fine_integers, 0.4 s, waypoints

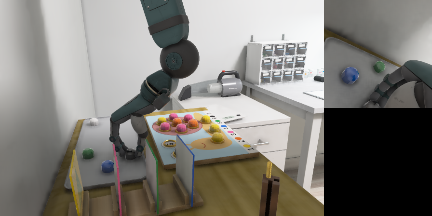R 439 -94 822, 1 0 -100, 96 -28 1, 22, tips 15 28 125, 21 65 126, 4 64 126. Camera 323 413 1085, 7 -95 -30, -100 -7 -4
43914,-9366,82222,25030,18810,139,2189,1532,2765,12480,2116,6494,12556,362,6414,12569

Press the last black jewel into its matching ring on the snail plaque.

43473,-9536,84004,25114,18710,145,434,1637,4203,12062,2117,5790,12338,420,5963,12369
